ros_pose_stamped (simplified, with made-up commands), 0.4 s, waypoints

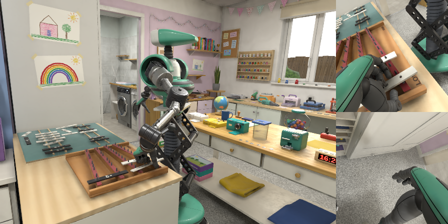R 316 -242 64, -24 -14 -96, 97 1 -24, 96, tips 15 -12 123, 21 106 124, 4 106 125, -13 107 122, -28 104 102. L -122 606 40, -18 -26 -95, -81 59 -1, 14, tips 17 -26 106, 18 -67 107, 6 -43 74, -10 -40 66, -21 -39 59. Base. Camera -434 1376 442, 30 -93 -20, -95 -31 3
right_pose: {position: {x: 0.3157, y: -0.2421, z: 0.0639}, orientation: {x: -0.690, y: -0.711, z: 0.134, w: 0.036}}
right_gripper: {position: 0.0960}
right_thumb: {thumb_x: 0.0150, thumb_y: -0.0121, thumb_z: 0.1231}
right_index: {index_x: 0.0211, index_y: 0.1057, index_z: 0.1242}
right_middle: {middle_x: 0.0040, middle_y: 0.1063, middle_z: 0.1253}
right_ring: {ring_x: -0.0125, ring_y: 0.1067, ring_z: 0.1216}
right_little: {little_x: -0.0281, little_y: 0.1044, little_z: 0.1022}
left_pose: {position: {x: -0.1221, y: 0.6057, z: 0.0398}, orientation: {x: 0.445, y: -0.882, z: 0.076, w: 0.138}}
left_gripper: {position: 0.0141}
left_thumb: {thumb_x: 0.0170, thumb_y: -0.0262, thumb_z: 0.1061}
left_index: {index_x: 0.0175, index_y: -0.0674, index_z: 0.1073}
left_middle: {middle_x: 0.0062, middle_y: -0.0431, middle_z: 0.0737}
left_ring: {ring_x: -0.0099, ring_y: -0.0404, ring_z: 0.0659}
left_little: {little_x: -0.0215, little_y: -0.0389, little_z: 0.0593}
base: {forward: 0.0000, left: 0.0000, turn_left: 0.000}

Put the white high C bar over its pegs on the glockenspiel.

right_pose: {position: {x: 0.3159, y: -0.2419, z: 0.0640}, orientation: {x: -0.690, y: -0.711, z: 0.134, w: 0.036}}
right_thumb: {thumb_x: 0.0149, thumb_y: -0.0120, thumb_z: 0.1231}
left_pose: {position: {x: -0.1248, y: 0.6066, z: 0.0391}, orientation: {x: 0.445, y: -0.881, z: 0.077, w: 0.138}}
left_gripper: {position: 0.0138}
left_thumb: {thumb_x: 0.0178, thumb_y: -0.0260, thumb_z: 0.1062}
left_index: {index_x: 0.0174, index_y: -0.0671, index_z: 0.1074}
left_middle: {middle_x: 0.0062, middle_y: -0.0430, middle_z: 0.0733}
left_little: {little_x: -0.0211, little_y: -0.0390, little_z: 0.0592}
base: {forward: 0.0001, left: 0.0000, turn_left: 0.000}
